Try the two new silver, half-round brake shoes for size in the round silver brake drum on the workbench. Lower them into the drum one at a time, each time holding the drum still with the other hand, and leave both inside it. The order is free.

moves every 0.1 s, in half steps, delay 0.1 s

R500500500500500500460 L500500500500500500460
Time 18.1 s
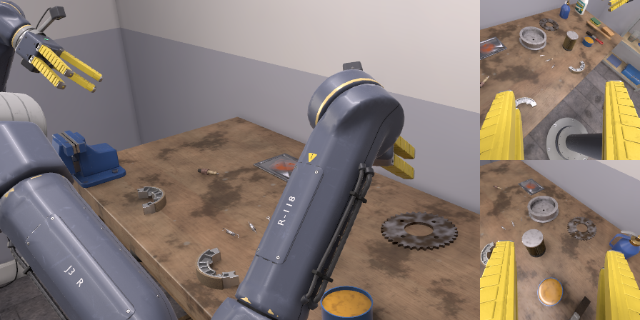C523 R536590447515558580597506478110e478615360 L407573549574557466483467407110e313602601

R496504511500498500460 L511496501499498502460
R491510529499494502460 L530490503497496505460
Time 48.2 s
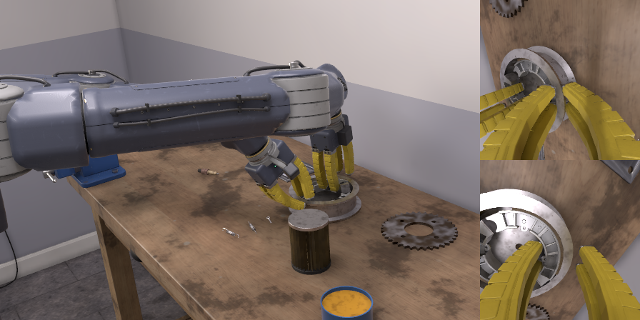C523 R542646555511598516559481578051e515569464 L519647531549585518432551447009e410582550

R503514504
R501512503501500498511
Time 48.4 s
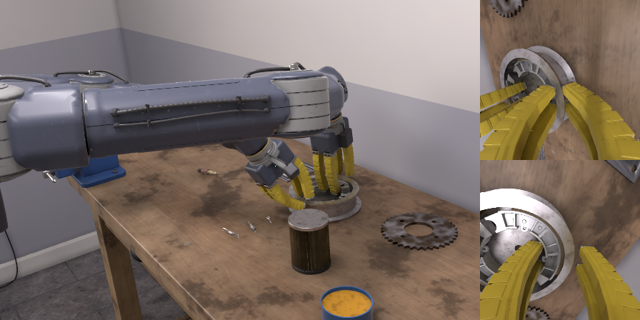C523 R542648555511598516559481578050e515570464 L519647531549585518432551447009e410582550

R500508500
R498502499
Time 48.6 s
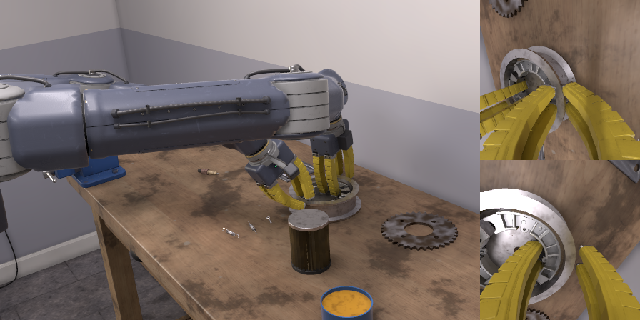C523 R542649555511598516559481578050e515571464 L519647531549585518432551447009e410582550

hold
hold
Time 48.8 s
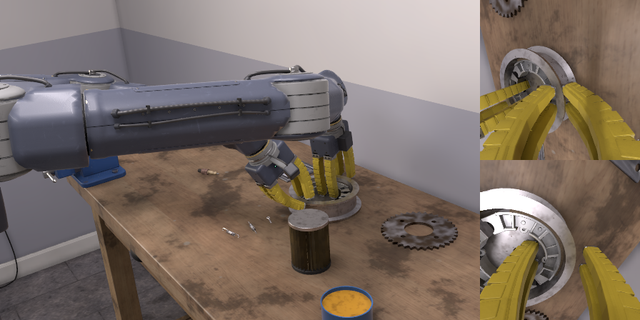C523 R542649555511598516559480578063e515571464 L519647531549585518432550447009e410582550

hold
hold
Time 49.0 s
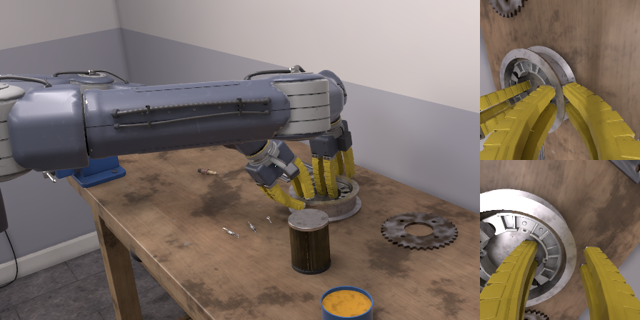C523 R541649555511598516559480578063e515571464 L519647531549585518432550447009e410582550

hold
L500500500500500500500
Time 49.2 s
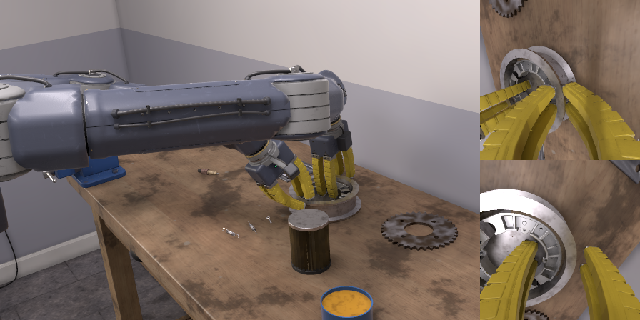C523 R541649555511598516559480578063e515571464 L519647531549585518432550447009e410582550

hold
hold
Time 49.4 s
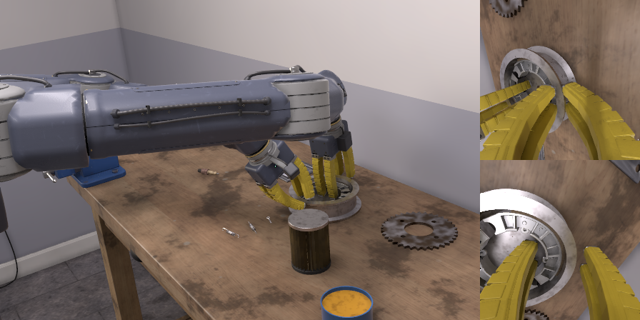C523 R541649555511598516559480578063e515571464 L519647531549585518432550447008e410582550

hold
R499490497 L500500500500500500536
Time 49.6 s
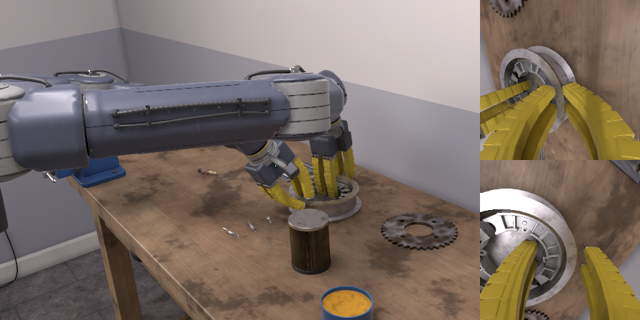C523 R541649555511598516559480578063e515571464 L519647531549585518432550447008e410582550

R497476496
R498458492
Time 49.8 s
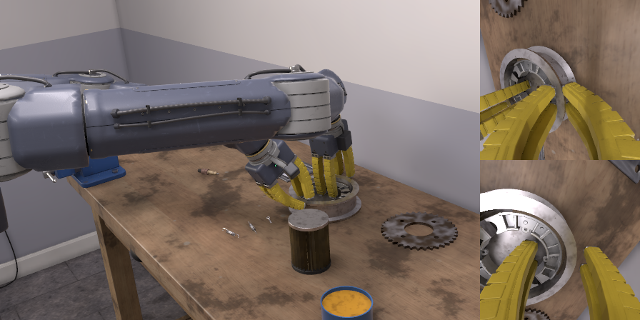C523 R541648554511598516559480578063e515571463 L519647531549585518432550447010e410582550

R494442485
R493428471502500497500
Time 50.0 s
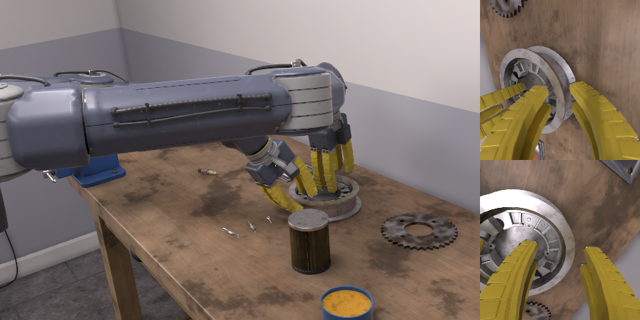C523 R541643554512598516559480578063e516568462 L519647531549585518432550447035e410582549

R488420459503500495517
R485420441505500491500
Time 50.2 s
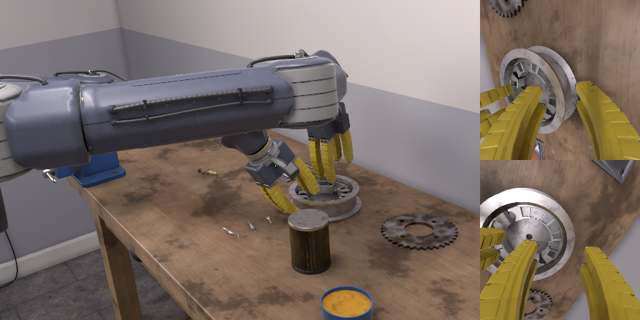C523 R540636550513598517558478578063e518564458 L519647531549585518432550447046e410582550

R484424431507500488500
R485432432508500486500 L495492497
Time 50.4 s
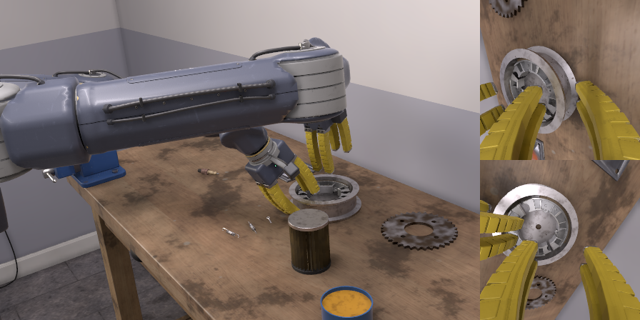C523 R538627544517597519558474578066e519559450 L519647531549585518432550447046e410582550

R487440442506502490500 L490480494
R489454457504502493500 L480460498
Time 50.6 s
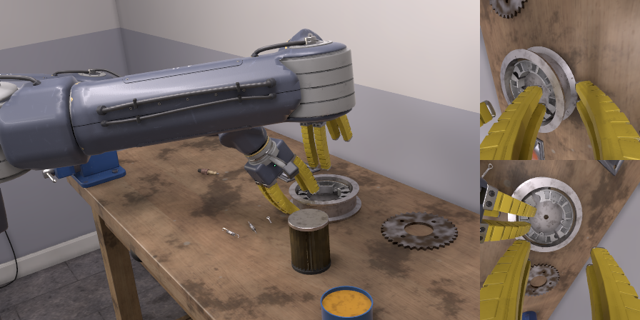C523 R537620537522595523556469577081e521555440 L518645531549585518432550447046e410581550

R493464471502500497500 L469442499
R497482485 L452428503495500504500
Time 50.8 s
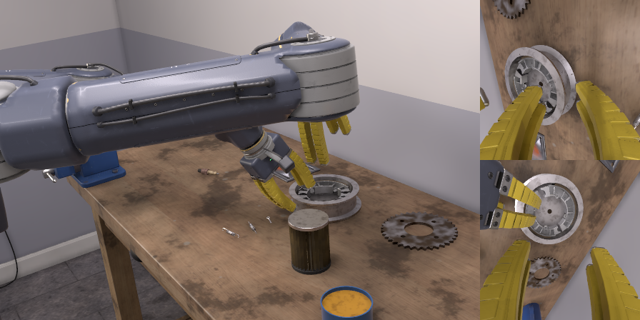C523 R536616533525594524556466576081e521553434 L516641531549585518432551447046e409579553

L434422507492500509534
L419422514489500515500
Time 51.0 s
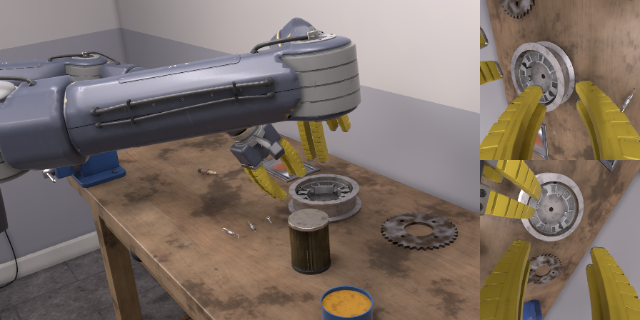C523 R536614532525594524556466576081e521552432 L511633531548586517431549446046e407573558

L410424514488502518500
L412432515487502520500
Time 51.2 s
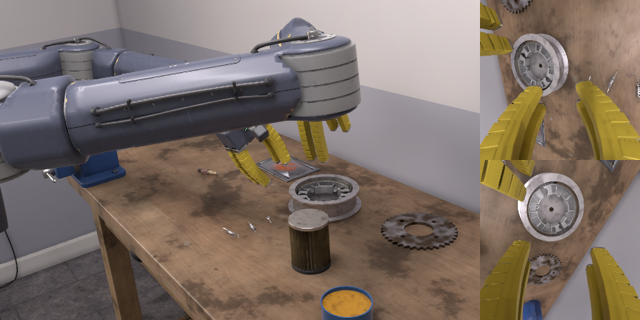C523 R536614532524594524556466576081e521552432 L502625532544589514429544444047e402567565

L421440513488502518500e459458548
L442454509490502513500
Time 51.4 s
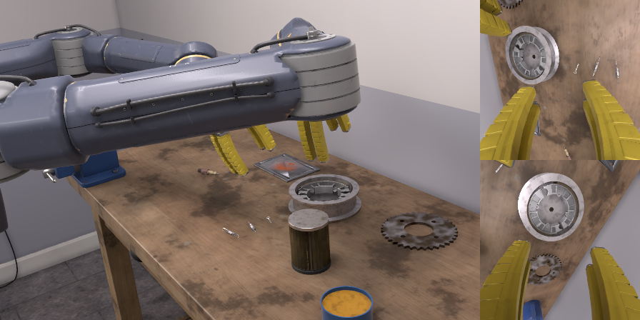C523 R536614532524594524556466576081e521552432 L493618533539592509426537443071e398560571

L460468505494500510500
L480482503
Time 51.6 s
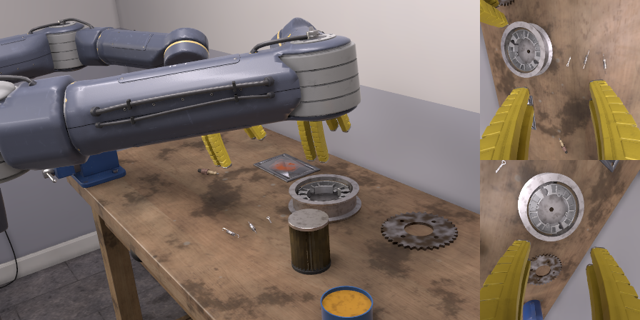C523 R536614532524594524556466576081e521552432 L488614534536593506425533443080e394557576

hold
hold
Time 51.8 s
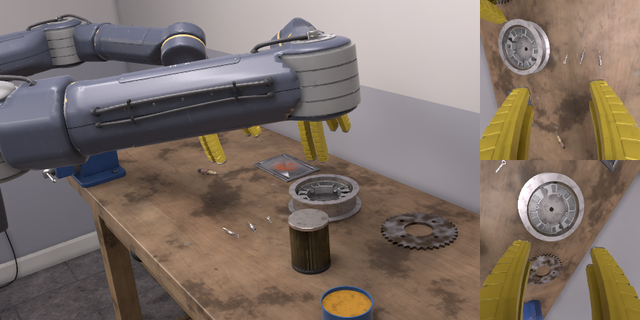C523 R536614532524594524556467576081e521552432 L486612534534594506424531442080e393555577

hold
hold
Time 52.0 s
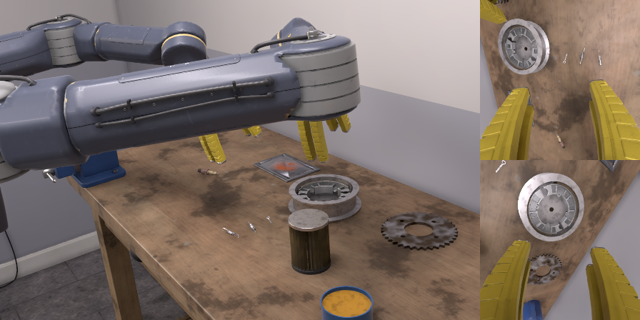C523 R536614532524594524556467576081e521552432 L486612535534594506424531442080e393555576

hold
hold
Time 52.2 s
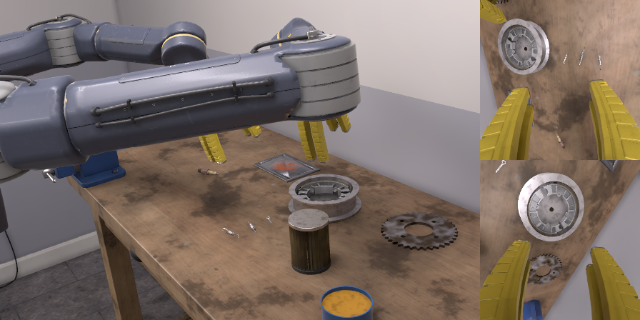C523 R536614532524594524556467576081e521552432 L486612535533594506424531442080e393555576

hold
hold
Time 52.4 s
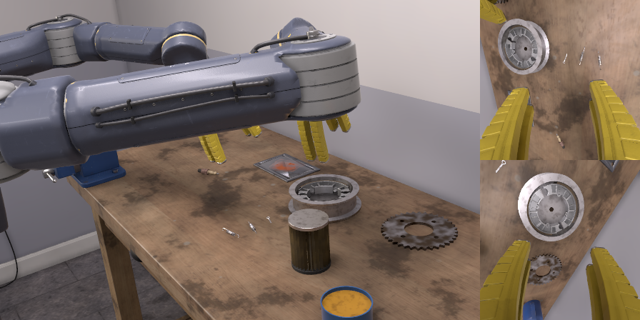C523 R536614532524594524556467576081e521552432 L486612535533594506424531442080e393555576

hold
hold
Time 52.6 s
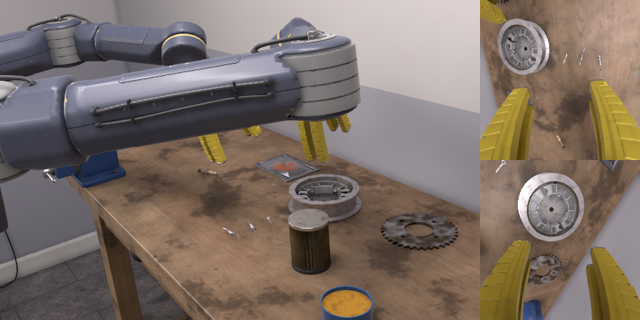C523 R536614532524594524556467576081e521552432 L486612535533594506424531442080e393555576

done
